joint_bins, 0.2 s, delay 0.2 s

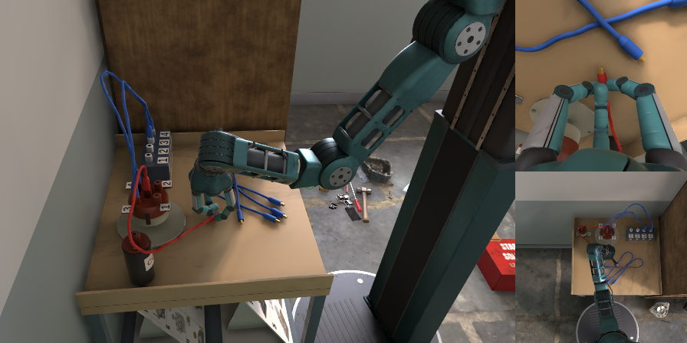R joints -1 29 85 -43 -110 -104, 529 -60 23, 1 0 -100, 3 100 0, 9, tips 0 -8 150, 15 9 150, 12 -7 130. Torso joints 675. Base. Camera 659 632 705, -26 -74 -62, -96 29 5

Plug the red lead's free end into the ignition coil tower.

128 128 128 128 128 128 45 128 129 130 126 126 131 128 128 128 128 128 128 128
